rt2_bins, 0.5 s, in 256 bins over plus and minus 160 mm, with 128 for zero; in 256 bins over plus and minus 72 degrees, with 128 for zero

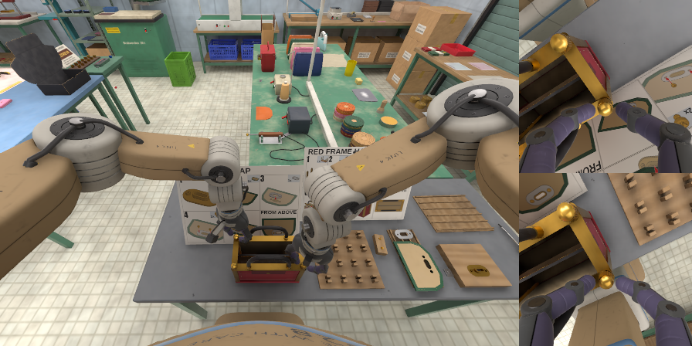R 270 -121 164, 0 0 -100, -50 -87 0, 22, tips 0 -19 146, 0 19 147. L 352 70 164, 0 0 -100, 49 87 0, 21, tips 0 19 146, 0 -19 147. Base. Head 0 48. Camera 95 0 730, 67 0 -74, 0 -100 0

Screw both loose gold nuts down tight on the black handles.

0 128 127 127 128 127 125 255 128 139 123 128 113 121 128 128 127 128 127 125 255 128 121 125 128 139 124 128 128 128 128 128
